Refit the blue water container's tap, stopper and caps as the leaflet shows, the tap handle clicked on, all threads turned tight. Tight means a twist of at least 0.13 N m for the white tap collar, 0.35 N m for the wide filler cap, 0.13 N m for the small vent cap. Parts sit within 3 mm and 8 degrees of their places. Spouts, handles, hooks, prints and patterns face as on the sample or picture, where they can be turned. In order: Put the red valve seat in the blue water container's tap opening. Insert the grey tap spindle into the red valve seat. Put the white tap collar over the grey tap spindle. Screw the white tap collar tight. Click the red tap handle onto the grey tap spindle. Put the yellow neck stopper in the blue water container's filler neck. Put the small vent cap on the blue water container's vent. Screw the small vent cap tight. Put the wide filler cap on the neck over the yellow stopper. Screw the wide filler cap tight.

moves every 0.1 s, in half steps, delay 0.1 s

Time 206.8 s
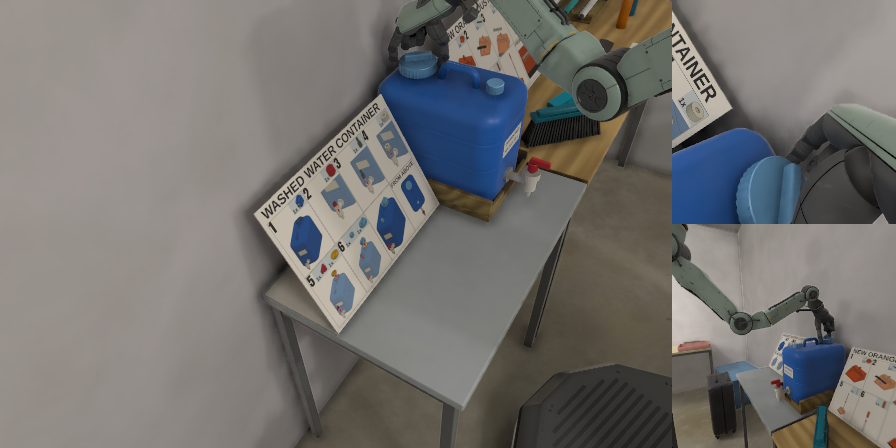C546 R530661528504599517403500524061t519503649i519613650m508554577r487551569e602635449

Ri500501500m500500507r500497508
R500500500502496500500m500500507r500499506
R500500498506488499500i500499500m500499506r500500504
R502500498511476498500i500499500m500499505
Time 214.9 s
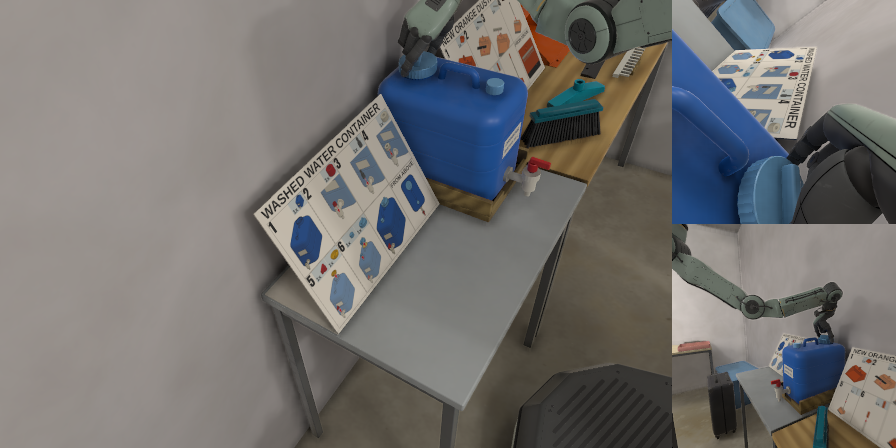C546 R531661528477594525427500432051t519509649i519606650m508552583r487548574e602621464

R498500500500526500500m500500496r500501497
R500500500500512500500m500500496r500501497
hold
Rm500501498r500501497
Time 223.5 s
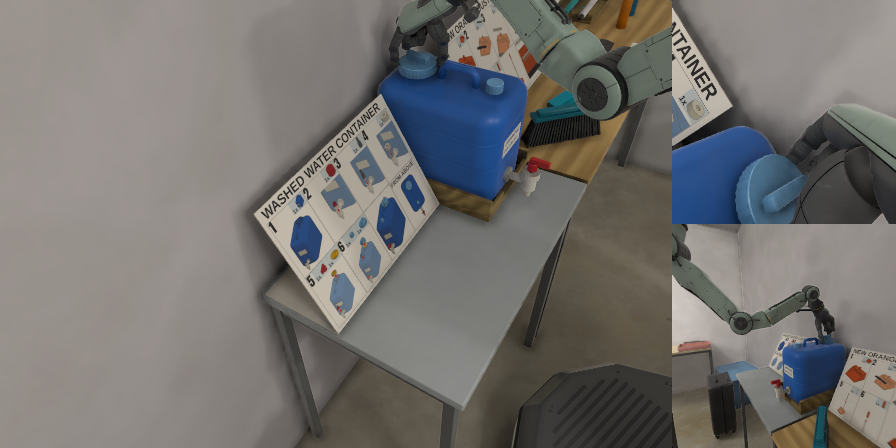C546 R531661528504599516403500524050t518511649i521608650m508554576r487552567e602634449

hold
Rt503513499i499488500
Rt501504500i501496500
Rt499500500i501500500
Rt500499500i501500500
Ri500501500
Rt500499500
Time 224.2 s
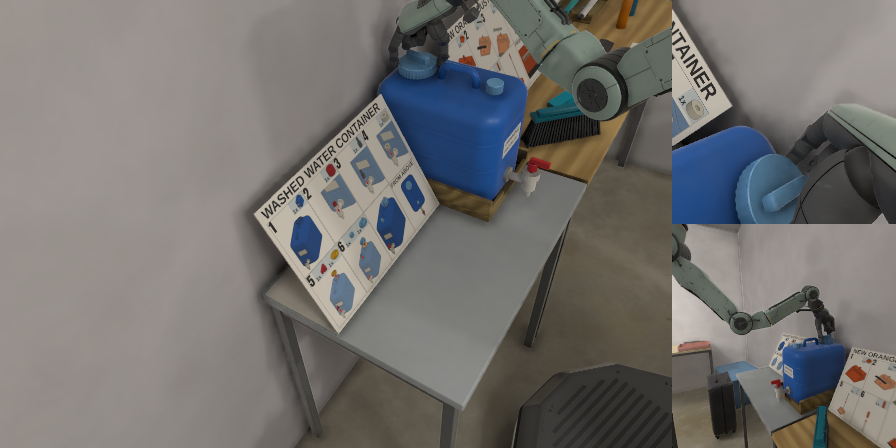C546 R531661528504599517403500524054t519509649i521610650m508554576r487552567e602635449

Rt500497500i500503500
Rt500491500i500507500m500499504r500499504
Rt500491500i499505500m500499507r500498506
Ri499501500m500500507r500499506
R500500500502498500500i499498500m500500507r500499507
R500500500504490499500t501499500i500498500m500500506r500499506
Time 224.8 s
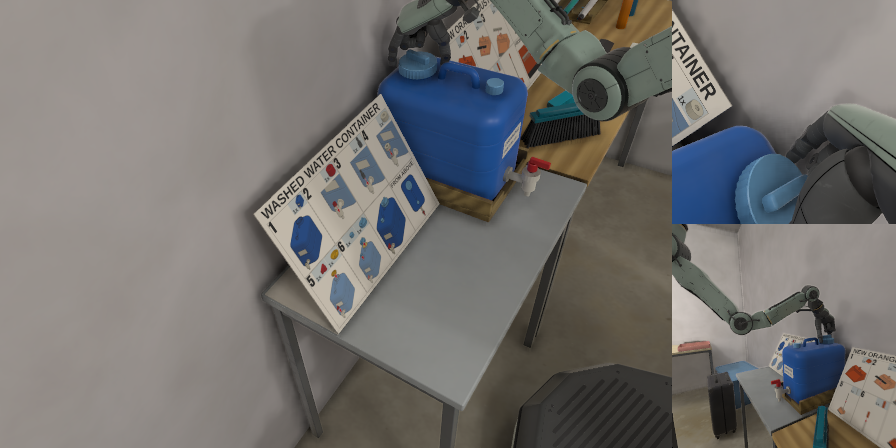C546 R531661528504598517403500524065t519500649i520616650m508553583r487550574e602635449

R500500498509480498500i500498500m500499505r500499505
R503500496516464499500
R503502495518452500500
R505500497516446501500
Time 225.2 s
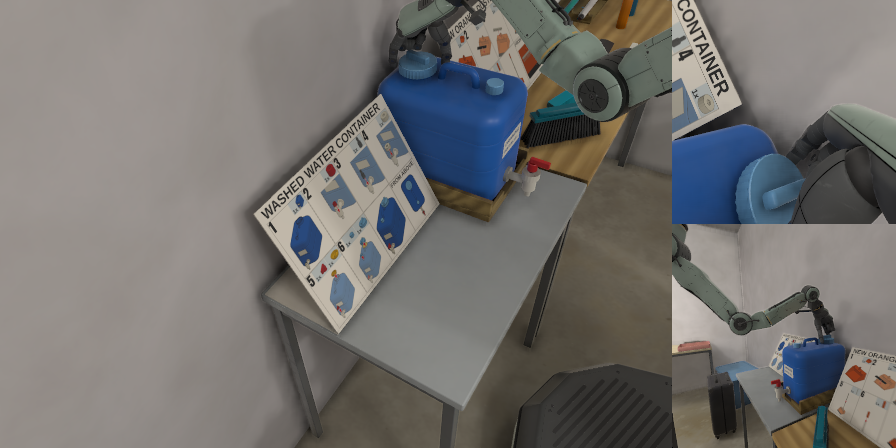C546 R531661528502597525400500508064t519499649i520613650m508552589r487549579e603635449

R504500499512444502500
R504500501506442501500
R504500503502438500500
R503500505500438500500
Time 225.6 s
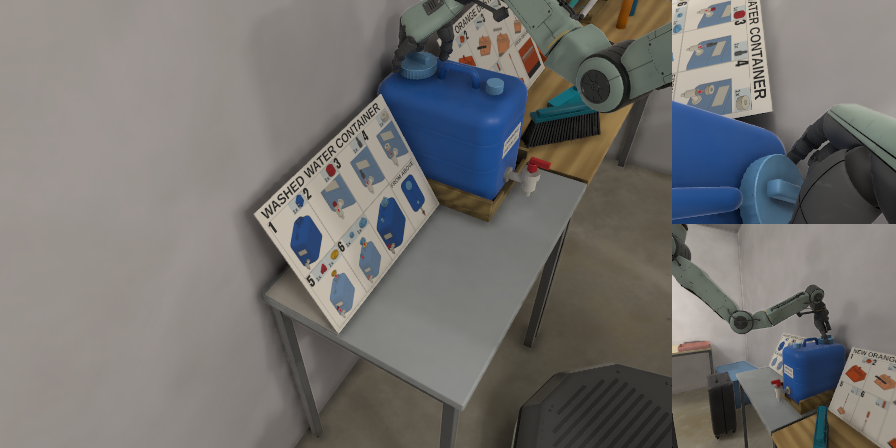C546 R531661528486594531408500460064t520499649i520613650m508552589r487549580e604630456

R504500503500440500500
R502498502500442500500
R502498502498446500500t500501500i500498500
R502498502498458500500t500504500i500495500
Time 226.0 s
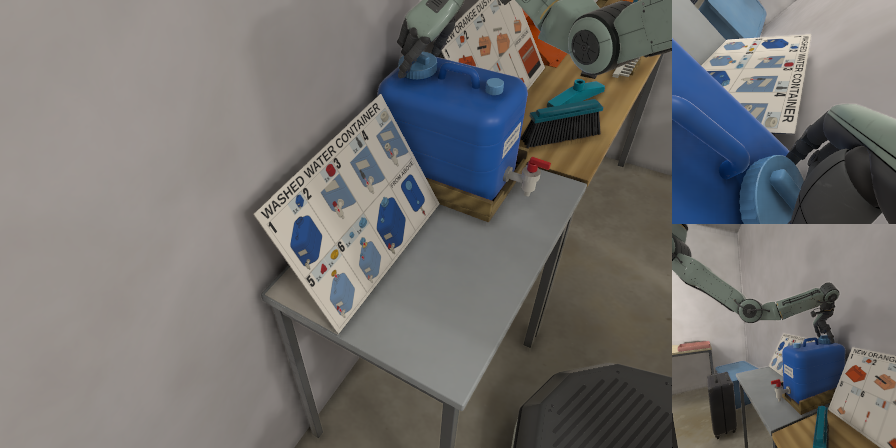C546 R531661528475594524431500427064t520499649i520613650m508552589r487549580e602620465

R502500502500470498500t500505500i500494500
R502500500500482498500t500505500i500494500
Rt500504500i500499500
Rt500504500
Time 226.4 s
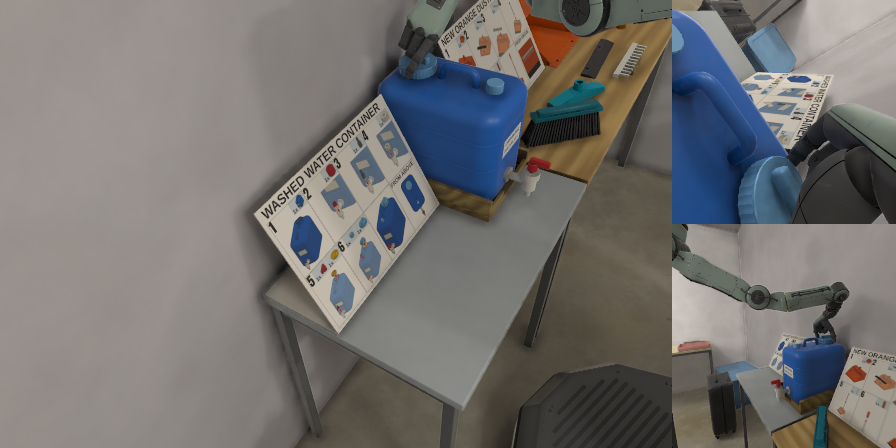C546 R531661528470594516452500413057t520504649i520608650m508552589r487549580e598608472

R500500500500502500500t500504500
R500500500500510500500t500504500
R500500500500518500500t500501500i500497500
R498500498500532500500t500506500i500490501m500500499r500500499
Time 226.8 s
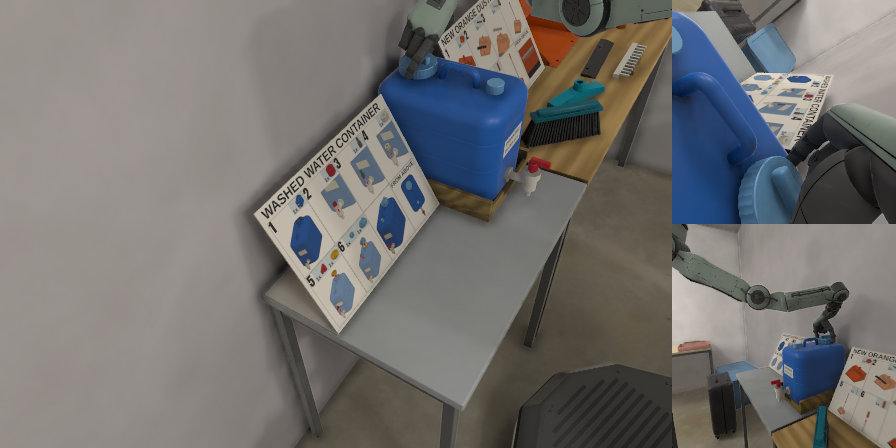C546 R531661528471594517449500414053t520508649i520609650m508552589r487549580e598609471

R498500498500544500500t501512500i501484501m500500496r500500496
R498500498502550500500t501517499i501481500
R496500497502556500500t503516500i501483500m500500496r500500496
R496500497500548500500t504517499i500482499m500500496r500500497
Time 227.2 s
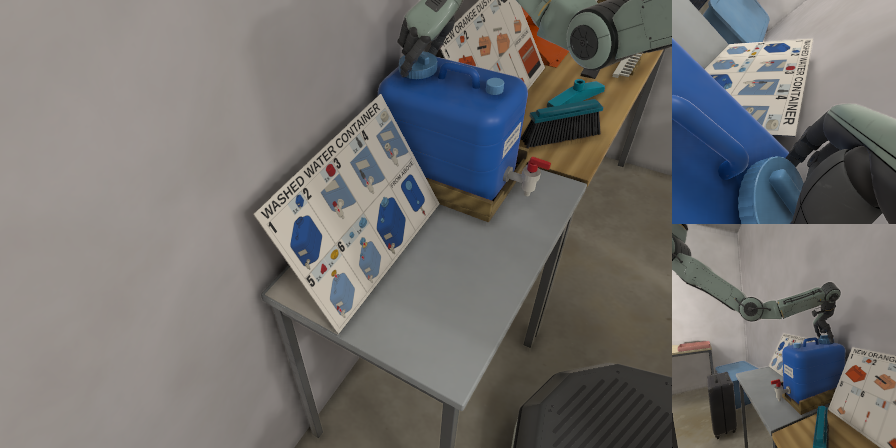C546 R531661528477594525426500433051t517509649i520606650m508552586r487549576e602622463

R498500500500536500500t506517500m500500496r500500497
R500500502502522500500t508517500m500500496r500501497
Rt510517500m500500496r500501497
R502500502502506500500t512518500i498483500m500500496r500501497
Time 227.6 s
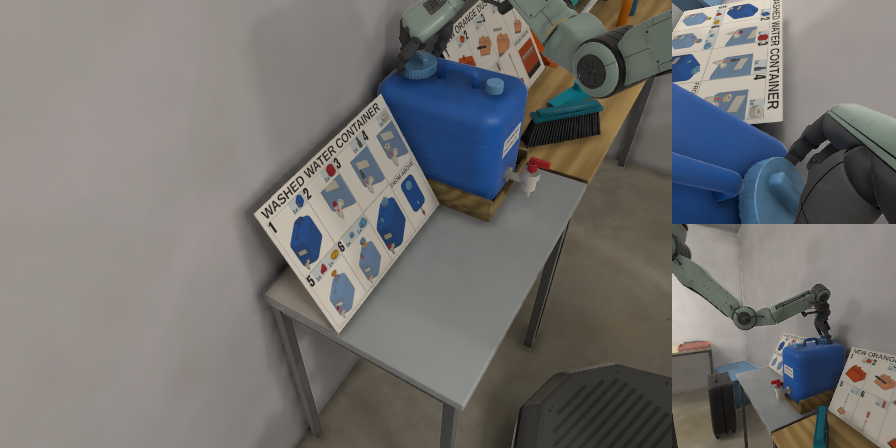C546 R531661528484594530411500454051t514509649i522606650m508552580r487550572e604629456

hold
Rt512517500m500501498r500501498
Rt505508500i498492500m500501500r500500499
R500500500t499499500i500499500m500500501r500500501
Ri500499500
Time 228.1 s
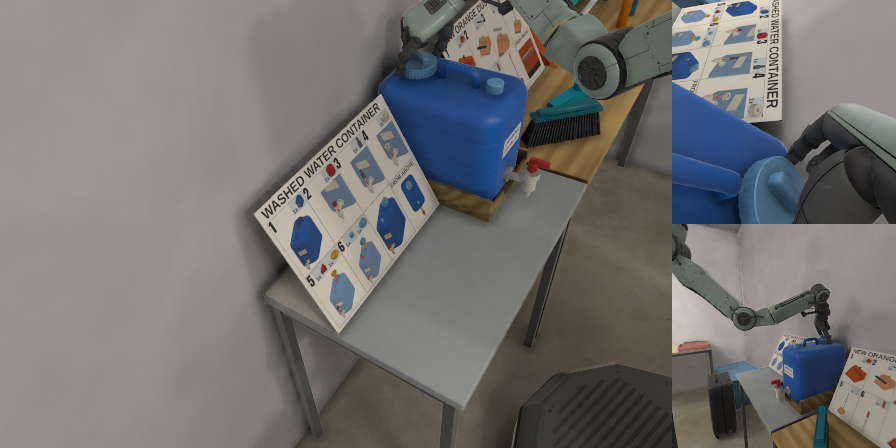C546 R531661528484594530411500454052t515509649i522607650m508553577r487551569e604630456

Rt499499500i500499500
Rt500499500i500500501
Rt500498500i500501500
Rt501495500i500504500m500500502r500499501
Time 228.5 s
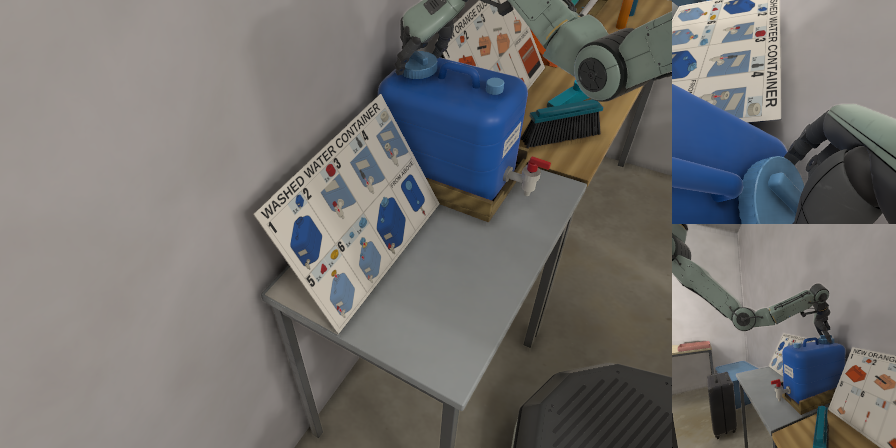C546 R531661528485594531410500456055t514507649i522609650m508553578r487550570e604630456

Rt503492500i498506500m500499506r500498505
Rt504494500i497506500m500500507r500499506
Rt504496500i498501500m500500508r500499506
Rr500500505
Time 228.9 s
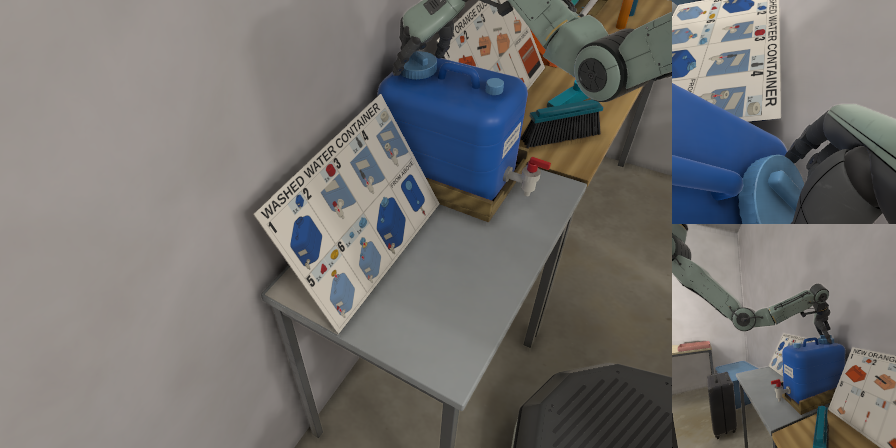C546 R531661528485594531410500456065t516500649i521616650m508552583r487549575e604630456

Rt502499500m500500504
R500492500
R500478500
R507462497
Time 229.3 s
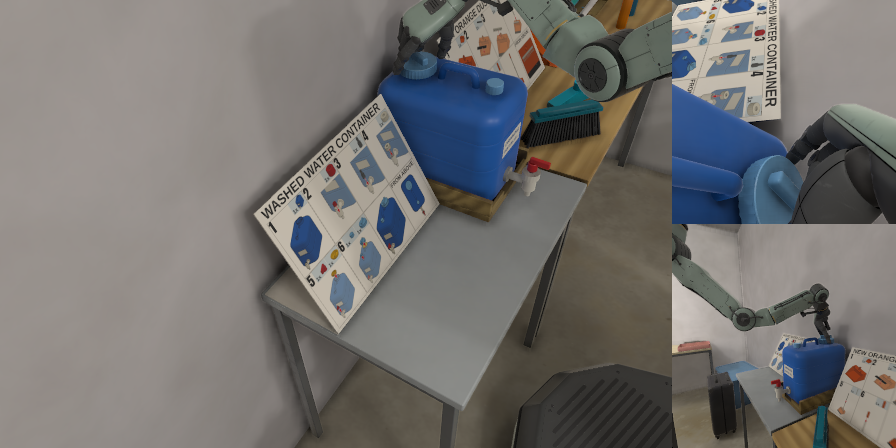C546 R531660528485594531410500456066t519498649i520614650m508552589r487549579e604630456

R517452489504500499500
R537460477508500500500
R558480465514500501500
R572494458518500500500
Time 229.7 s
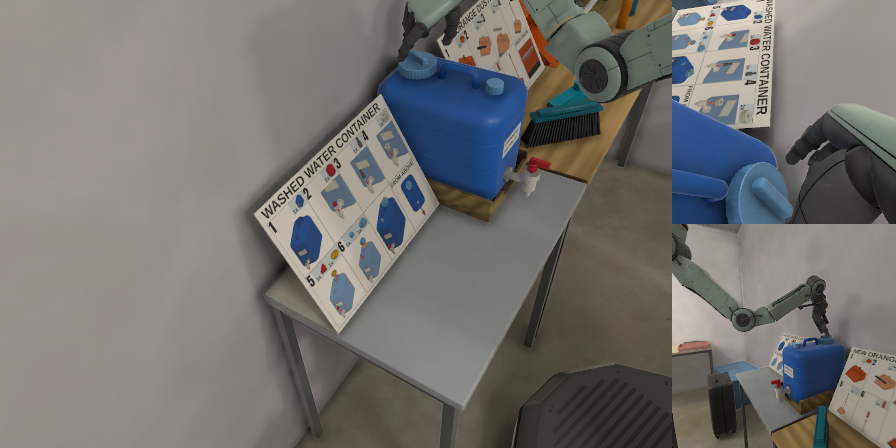C546 R535651526485593534410501456066t519498649i520614650m508552589r487549579e606632455

R582500452521500498500
R588502449521500498500
R593502446522502501500
R598502443523502499500
